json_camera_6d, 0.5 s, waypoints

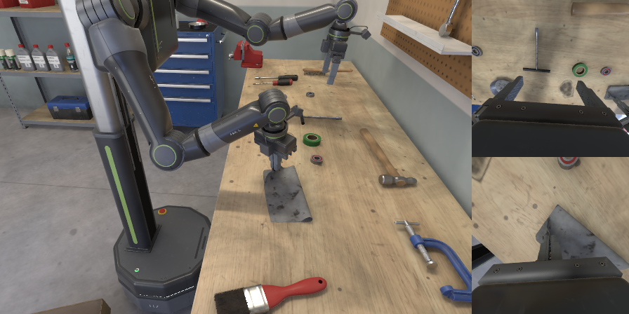R 116 23 842, 12 69 71, 71 44 -55, 2. L 325 -291 1020, -9 81 58, -10 57 -82, 110. Camera 543, 0 -82 -57
{"right": {"position": [0.116, 0.023, 0.842], "rotation": [0.695, -0.570, 0.439, 0.709, 0.442, -0.549], "gripper": 0.002}, "left": {"position": [0.325, -0.291, 1.020], "rotation": [0.991, 0.131, -0.036, -0.104, 0.569, -0.816], "gripper": 0.110}}

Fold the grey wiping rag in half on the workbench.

{"right": {"position": [0.109, 0.032, 0.855], "rotation": [0.688, -0.513, 0.514, 0.715, 0.357, -0.601], "gripper": 0.001}, "left": {"position": [0.325, -0.291, 1.020], "rotation": [0.991, 0.131, -0.036, -0.105, 0.568, -0.816], "gripper": 0.110}}
